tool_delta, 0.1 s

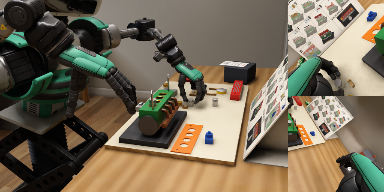R -99 228 583, 1 100 0, 99 -1 16, 96, tips 15 -12 123, 21 106 124, 4 106 125, -13 107 122, -28 104 102. L 150 413 1100, -1 100 1, -86 -1 52, 29, tips 15 -25 124, 24 -69 125, 6 -69 125, -10 -40 66, -21 -39 59. Base. Camera 1256, -2 34 94, 100 6 0

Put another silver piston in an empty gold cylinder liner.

R500500500t500500500 L500500500500500500492t500496500i500505500m500505500r500500500l500500500 B500500500
